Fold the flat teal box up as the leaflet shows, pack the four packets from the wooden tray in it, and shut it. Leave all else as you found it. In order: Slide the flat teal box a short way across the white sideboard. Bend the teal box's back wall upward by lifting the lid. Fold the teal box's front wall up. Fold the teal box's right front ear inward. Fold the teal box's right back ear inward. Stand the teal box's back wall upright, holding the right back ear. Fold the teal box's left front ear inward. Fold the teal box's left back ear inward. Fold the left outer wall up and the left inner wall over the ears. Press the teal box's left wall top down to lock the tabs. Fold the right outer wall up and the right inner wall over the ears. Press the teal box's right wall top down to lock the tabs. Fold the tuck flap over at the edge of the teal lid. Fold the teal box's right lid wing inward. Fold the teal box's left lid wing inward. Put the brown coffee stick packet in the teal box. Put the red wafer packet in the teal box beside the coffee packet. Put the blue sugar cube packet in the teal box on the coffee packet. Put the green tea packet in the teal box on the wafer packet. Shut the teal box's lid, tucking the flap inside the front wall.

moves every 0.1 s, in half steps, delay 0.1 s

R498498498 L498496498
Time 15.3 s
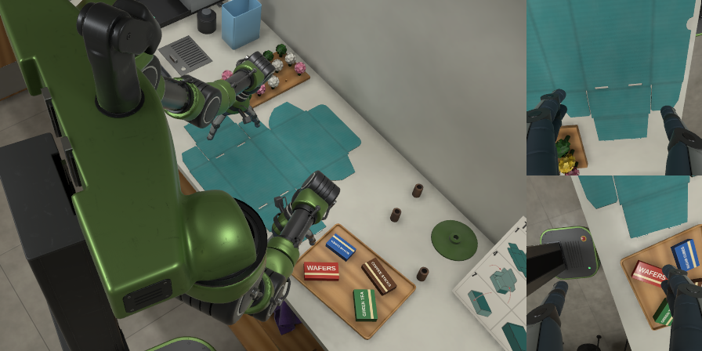C555 R532889465500600500591500542126t500425646i512574647m488574647e508814398 L498897572500600500409500458126t500575645i512426647m488426647e473803513

B499502501
B495509503
B489518506
B484528510
B479536513
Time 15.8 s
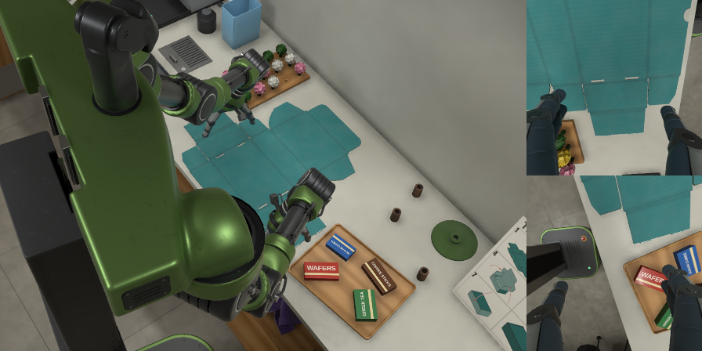C555 R528889469499600500590501543126t500425646i512574647m488574647e505814401 L492897575499600500410500457126t500575645i512426647m488426647e469802516

B475544515
L494502501 B471549517
B469554519
B467556521
B466558521
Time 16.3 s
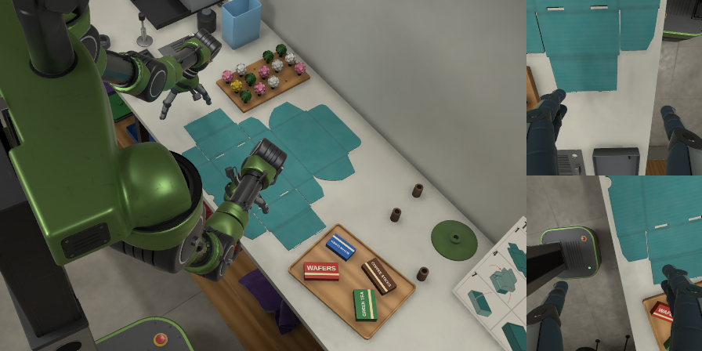C555 R499889490500600500588500548126t500425646i512574647m488574647e482814419 L456898594500600500413500451126t500575645i512426647m488426647e440803532

B465558521
B466558521
B468555520
B470551518
B473546516
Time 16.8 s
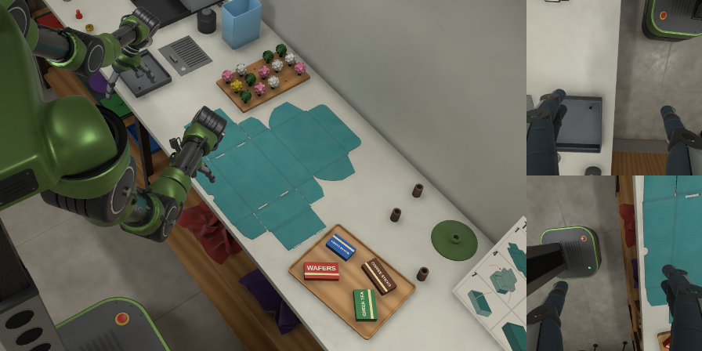C555 R463889513500600500584500555126t500425646i512574647m488574647e452814441 L413898614500600500416500445126t500575645i512426647m488426647e401802550

B478539514
B483531512
B487522509
B492514505
hold
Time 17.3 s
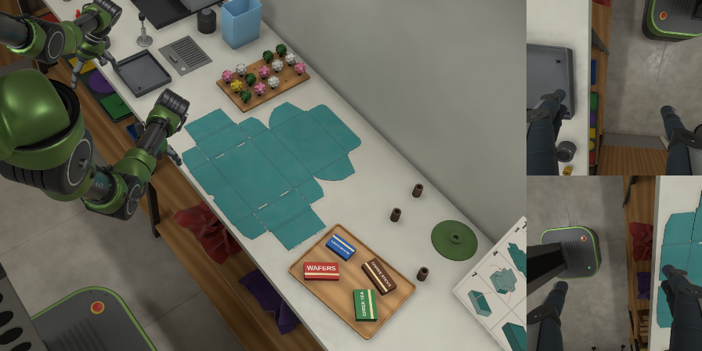C555 R442889525500600500581500558126t500425646i512574647m488574647e432814454 L388898624500600500419500441126t500575645i512426647m488426647e376803561

hold
hold
hold
hold
hold
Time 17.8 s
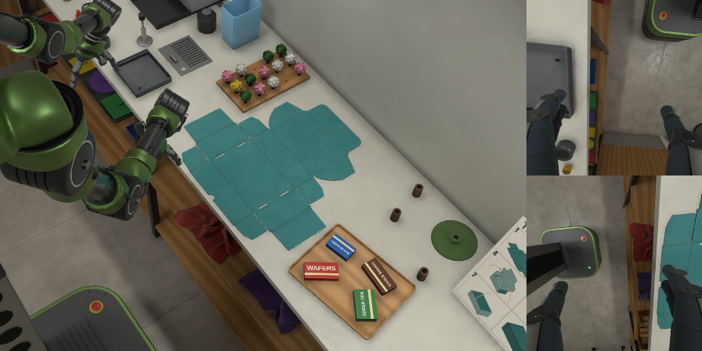C555 R442889525500600500581501558126t500425646i512574647m488574647e431814455 L388897623500600500419500441126t500575645i512426647m488426647e375802561

hold
hold
hold
R537490516515502497500t500501500i500499500m500499500 L541488507508504493500t500498500i500502500m500502500
R574482537530502494500t500510500i500490500m500490500 L580478518516508485500t500490500i500510500m500510500
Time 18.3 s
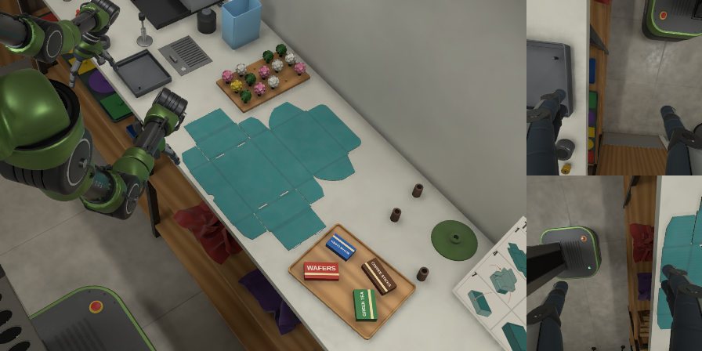C555 R442889526500600500581500558126t500425646i512574647m488574647e431814455 L387898624500600500419500441126t500575645i512426647m488426647e374802561

R605474552537500492500t500512500i500488500m500488500 L613468525521510478500t500488500i500512500m500512500
R618470552537498492500t500511500i500489500m500489500 L626464523522512476500t500489500i500511500m500511500
R623466547535498489500t500510499i500490499m500490499 L631460518520512474500t500489500i500511500m500511500
R626462542534498487500t500511500i500489500m500489500 L632458515520512474500t500489500i500511500m500511500
R630458534534498483500t500511500i500489500m500489500 L631454508521512472500t500489500i500511500m500511500
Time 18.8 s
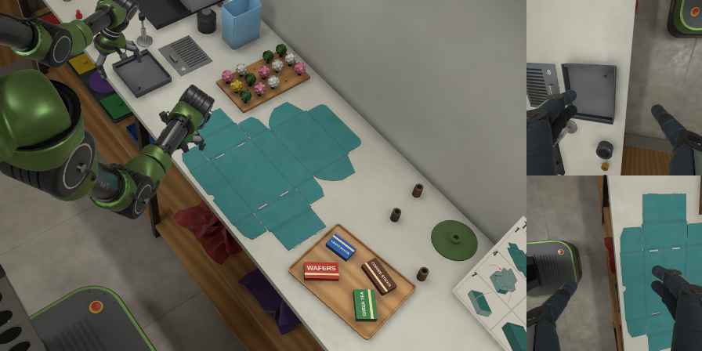C555 R464884537505597524581482556100t500440646i512558647m488558647e437813456 L411891629516598513416520449101t500559646i512442647m488442647e380803559

R631456529535496481500t500512500i500488500m500488500 L632450504521512472500t500489500i500511500m500511500
R635452519533496479500t500503500i500497500m500497500 L632446496519512471500t500497500i500502500m500502500
R636448513532496476500t500515500i500489500m500489500 L633444492517512471500t500486500i500511500m500511500
R638446506528496475500t500501500i500499500m500499500 L634440486515512470500t500496500i500504500m500504500
R640446498526494473500t500514498i500489499m500489499 L633438480515512468500t500488499i500510500m500510500
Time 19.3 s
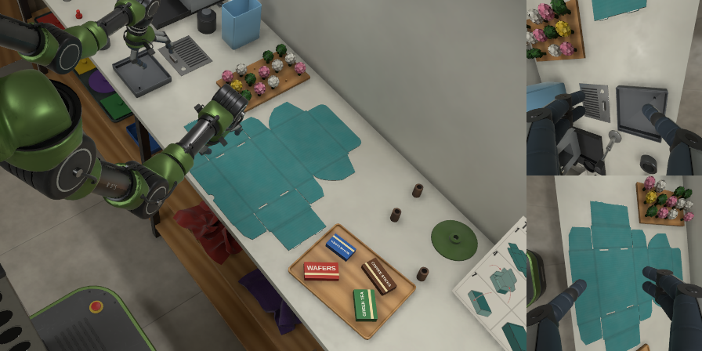C555 R492874543517587547575458551072t500455646i512545647m488545647e445811455 L440881630536590523419542460074t500545646i512455647m488455647e386803554

R641442490524494473500t500497500i500501500m500501500 L633434474515512468500t500502500i500499500m500499500
R639442481523494470500t500498500 L630432467515512468500t500503500
R639438473521494470500 L629428461513512468500t500505500
R636436466519494467500 L627424454511512468500
R636434460517494467500 L624422447509512467500
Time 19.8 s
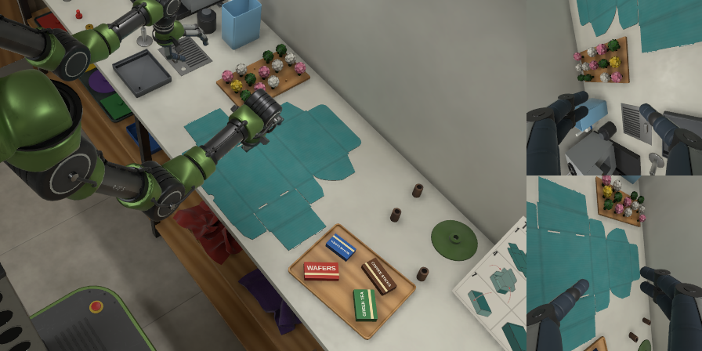C555 R522862541530573561562436546071t500455646i512544647m488544647e454808453 L468867625557578528427563472072t500545646i512456647m488456647e391804550

R633434451514494464500 L621420443509512467500
R631434445512494464500 L618418438507514467500
R628432438508492463500 L615414433507514467500
R626432429506492462500 L610412426505514466500
R616434429504494464500 L602414426505512468500
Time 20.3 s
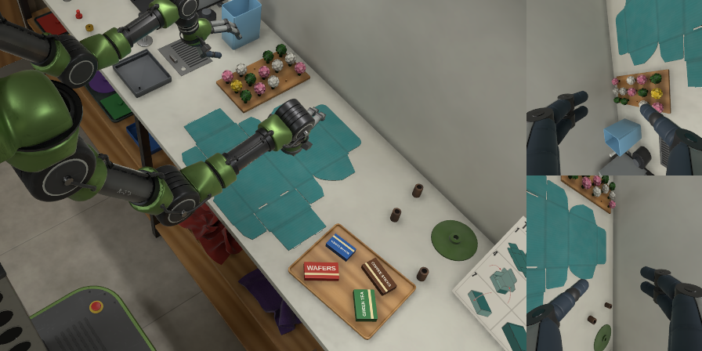C555 R550848531543558570541419542072t500455646i512544647m488544647e462806449 L494850613575561526442580482073t500545646i512456647m488456647e396804544

R581452446504496474500 L572438444503510476500
R541472470
hold
L498496500500500498500
hold
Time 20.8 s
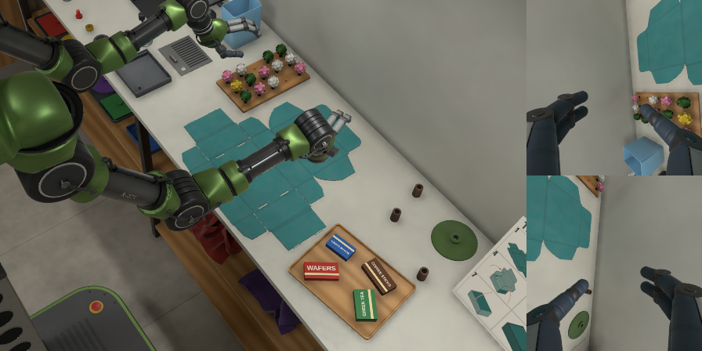C555 R564841522549550572528413541072t500455646i512544647m488544647e467805446 L506841604583550523452586487073t500545646i512456647m488456647e399804541

hold
hold
hold
hold
R497498497 L495496497
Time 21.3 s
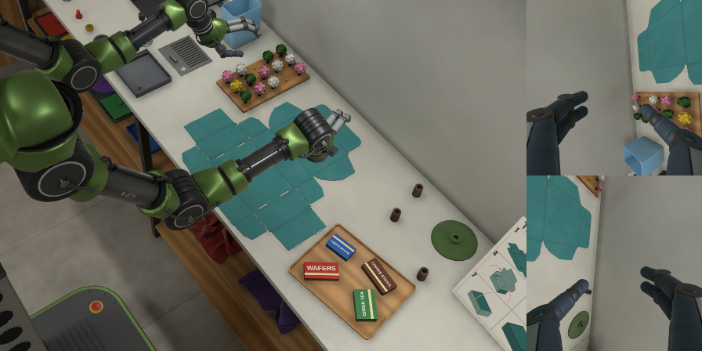C555 R564841523549550572528413541072t500455646i512544647m488544647e467805446 L506840604583550523452587487073t500545646i512456647m488456647e399804541

hold
hold
hold
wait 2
R498502498 L498504498
R498510498e503510503 L498512498e505510503
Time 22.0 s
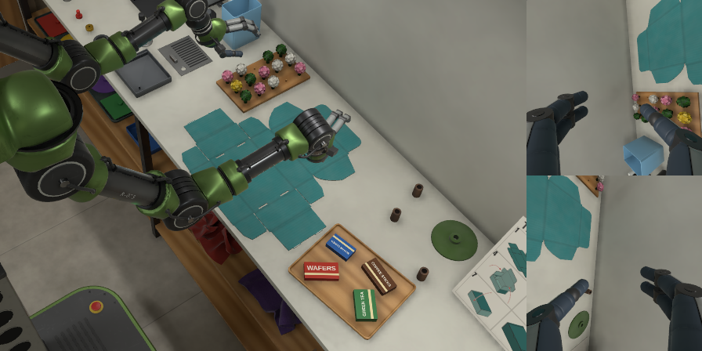C555 R564841522549550572529413541072t500455646i512544647m488544647e467805445 L505840604583550523452587487073t500545646i512456647m488456647e399804541

R498522498e503522503 L498524498e505522503
R496536499e503538503 L498536500e505538503
R498546500e503546503 L498546500e503546503
R498558500e503550503 L498558500e503550503
R498564500e503552503 L498564500e503552503
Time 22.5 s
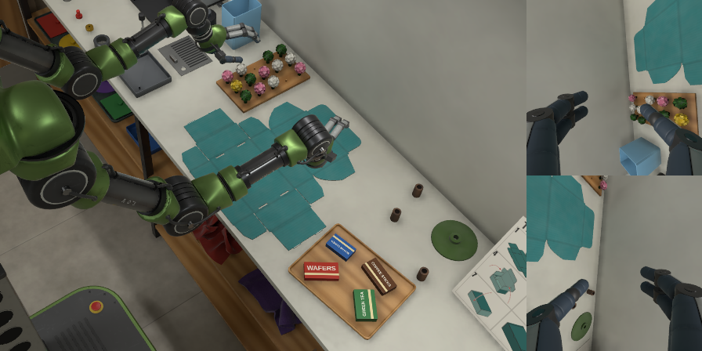C555 R563848522549550572529413541072t500455646i512544647m488544647e467810445 L505847604583550523452587487073t500545646i512456647m488456647e399810541

R498564498e503552503 L498564498e503552503
R497558497e503552503 L497558497e503552503
R497554497e503550503 L497554497e503550503
R496550499e503548503 L497550497e503548503
R498548500e505548503 L498548500e503548503
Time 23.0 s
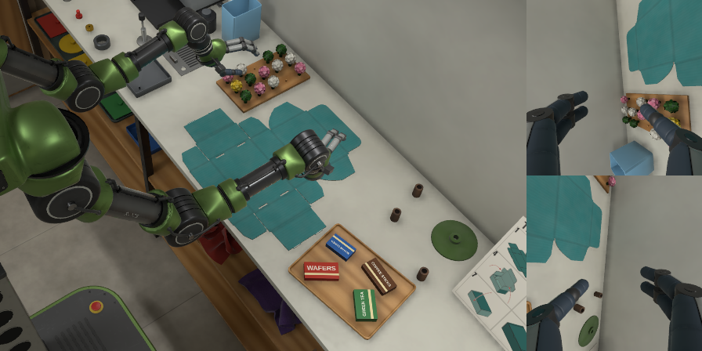C555 R563862522549550572528413541072t500455646i512544647m488544647e466824445 L505861604583550523452587487073t500545646i512456647m488456647e398824540

R498550500e505550503 L498550500e505550503
R498552500e505552503 L498552500e505552503
R498554498e503552503 L498554500e503552503
R498552498e503552503 L498552498e503552503
R498552498e503552503 L498552498e503552503
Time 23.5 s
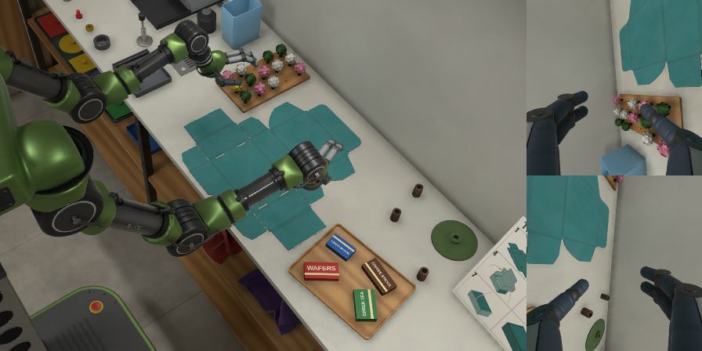C555 R564872522549550572528413541072t500455646i512544647m488544647e467833445 L505871604583550523452587487073t500545646i512456647m488456647e399833541

R498554500e503552503 L498554498e503552503
R498554500e503552503 L496554499e503552503
R498552500e503552503 L498554500e503552503
R498550500e503552503 L498552500e503552503
R498552498e503552503 L498552500e503552503
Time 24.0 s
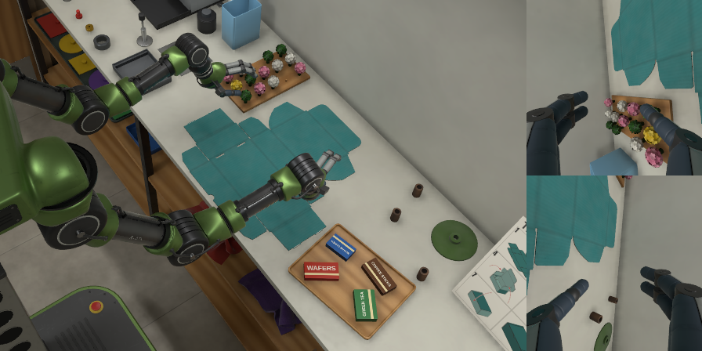C555 R564883522549550572528413541072t500455646i512544647m488544647e467845445 L505883604583550523452587487073t500545646i512456647m488456647e399844540

R498552498e503552503 L498552498e503552503
R497554497e503552503 L498552498e503552503
R496552499e503552503 L498552498e503552503
R498552500e503552503 L498552500e503552503
R498546500e503552503 L498546500e503552503
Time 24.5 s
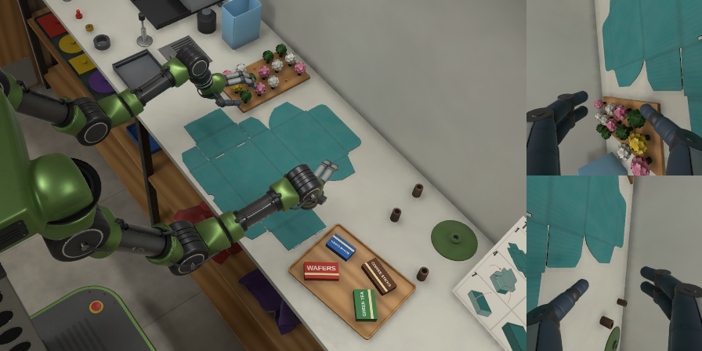C555 R563895522549550572529413541072t500455646i512544647m488544647e467856445 L506894604583550523452587487073t500545646i512456647m488456647e399856541

R498536500e505546503 L498536500e503548503
R498524500e503532503 L498524500e503534503
hold
hold
hold
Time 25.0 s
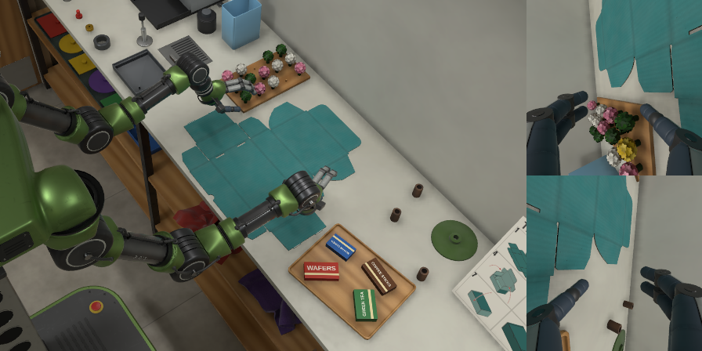C555 R564901523549550572528413541072t500455646i512544647m488544647e467865446 L506901604583550523452587487073t500545646i512456647m488456647e399865541

hold
R497520497 L497520497
R495538497 L496538499
R495554497 L494556499
R489552494 L489556495
R464538476 L464540476
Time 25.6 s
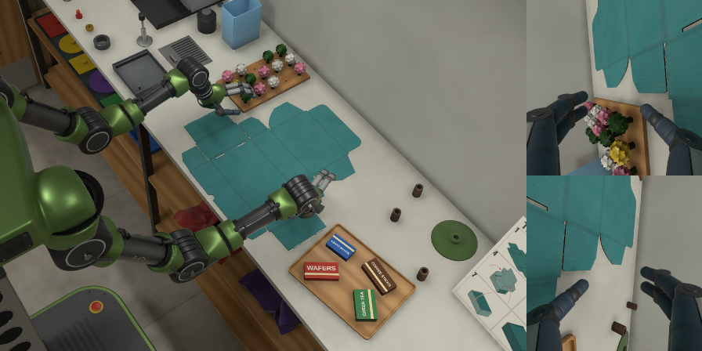C555 R563906522549550572529413541072t500455646i512544647m488544647e466866445 L505906604583550523452587487073t500545646i512456647m488456647e398865540

R436520455 L434520455
R413506438 L411506438
R404502432t500496500 L401504429t500504500
R404502432t500495500 L401504429t500505500
R410502435t500494500 L404504432t500506500
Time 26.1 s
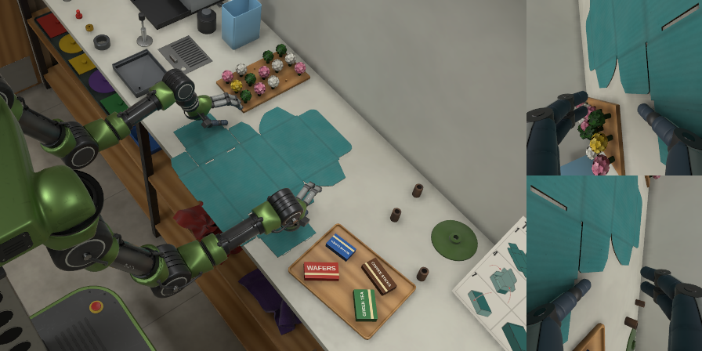C555 R551910514549550572528413541069t500458646i512544647m488544647e454874438 L493910596583550523452587487069t500542646i512456647m488456647e387874532

R417504441 L413504438t500507500
R427502449498500500500t500493500 L426502447t500508500
R450504465 L448502464
R473498482500498500500t500492499 L474498480498498500500t500509500
R496476499500494500500 L498474491497496497500
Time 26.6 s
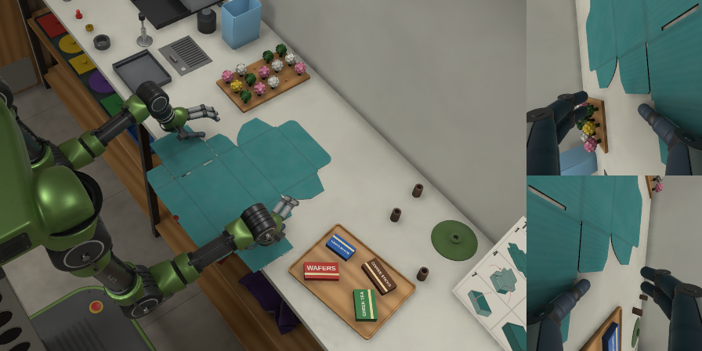C555 R535910503549550571528413541070t500457646i512544647m488544647e439881428 L477910584583550524452587487070t500542646i512456647m488456647e372881520

R510454512502486500500t500492499 L514448493493488494500t500509500
R517450524506466499500 L524438476482472488500t500506499
R518462531511446496500t500502501 L528448455471454481500t500498500
R516480528516426493500t500504501 L526472430458440475500t500495500
R518486520523416489500t500505501 L519490412449432472500
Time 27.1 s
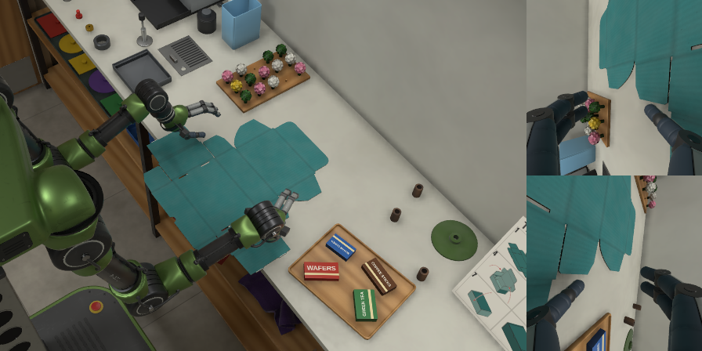C555 R536904506537548580521412543077t500450645i512544647m488544647e444879430 L479902581582548531460587473078t500551645i512456647m488456647e372881519

R519486508530414484500t500503500 L507504401440428475500t500497500
R521486498536416477500 L496512395435426478500t500498500
R523498497542424474500 L486518386430430483500
R524512501545432473500 L477524380427432486500
R516516501535452479500 L469528370422434491500
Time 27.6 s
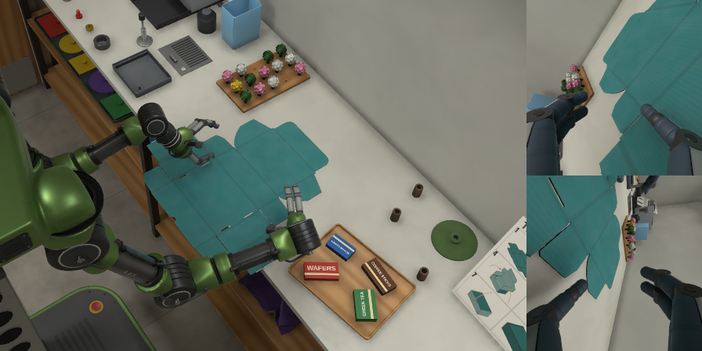C555 R540901509488527596488404526072t500455646i512544647m488544647e462872432 L481902561569552550500570429073t500546646i512456647m488456647e365883511

L461532360417436496500
L451534348413438504500
R496500499 L446532345415442506500
R496500499500500500500 L458522382435458506500
R498500500 L474514433462476504500
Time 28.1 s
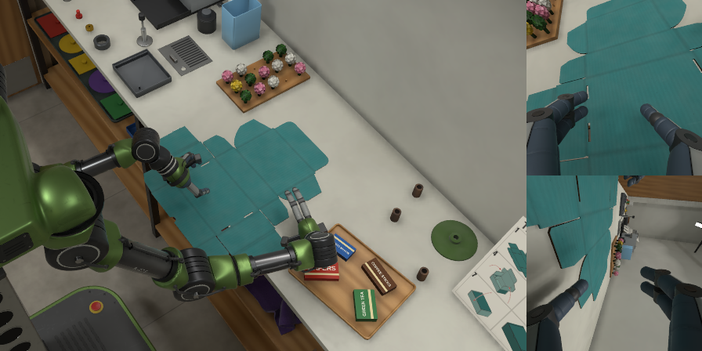C555 R542903509470514594476403507072t500455646i512544647m488544647e472866433 L473909531548578540540521411073t500546646i512456647m488456647e357884507

hold
hold
hold
hold
hold
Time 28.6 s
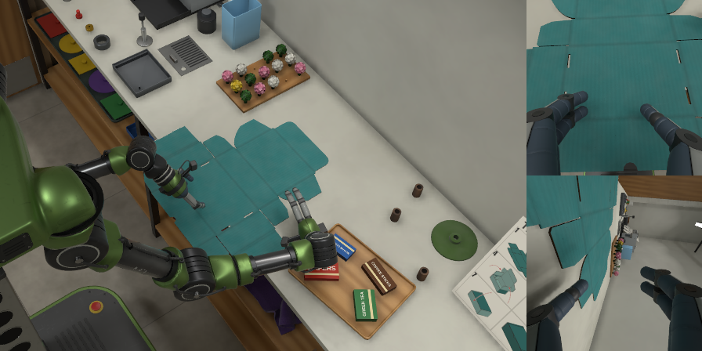C555 R542903509470514594476403507072t500455646i512544647m488544647e472865433 L469911523543585531549507413073t500546646i512456647m488456647e354884506

hold
R498498502 L500498502
R497498503
hold
L498500502
hold
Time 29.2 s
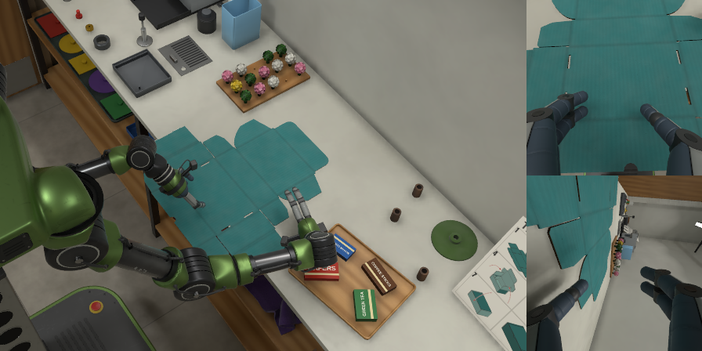C555 R542903509470514594476403507072t500455646i512544647m488544647e472865433 L470911523543585531549507413073t500546646i512456647m488456647e354884506

hold
L498516500
L498534500
L498548500
R495498503500498500500 L498548498
R482498527505490497500 L498534498
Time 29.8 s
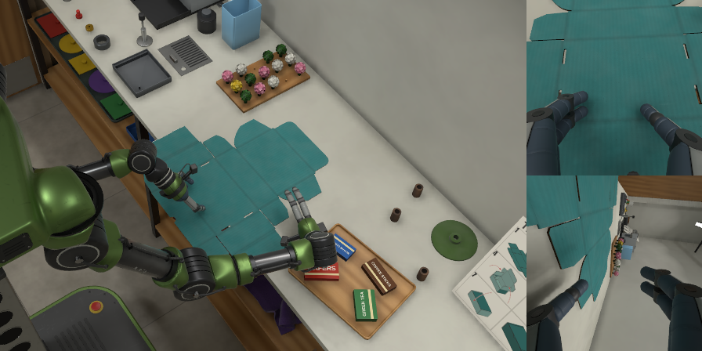C555 R542903509470514594476403507072t500455646i512544647m488544647e472865433 L470917523543585531549507413073t500545646i512456647m488456647e353884506

R465500556510480494500
R452502580514474491500
R446502588514470491500
R442502590514472493500 Lm500501500
R443500584511474496500 L498498502
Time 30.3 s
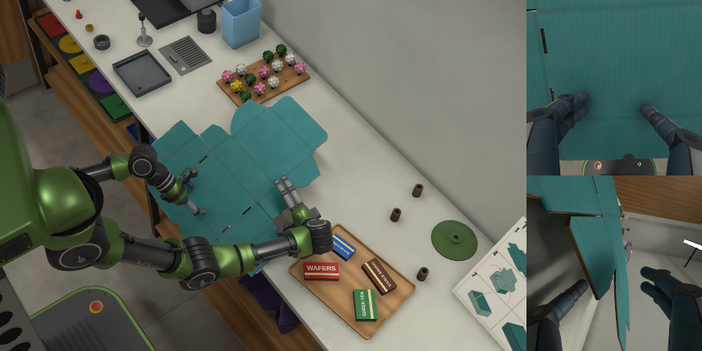C555 R534904522456509589472404495072t500455646i512544647m488544647e475862439 L470920523543585531549507413073t500545646i512456647m488455647e353884506

R457500558509482498500 L503478507
L509458516498500502500
L522448538495500505500
L536452561492500510500
R498498500 L548468580491500514500
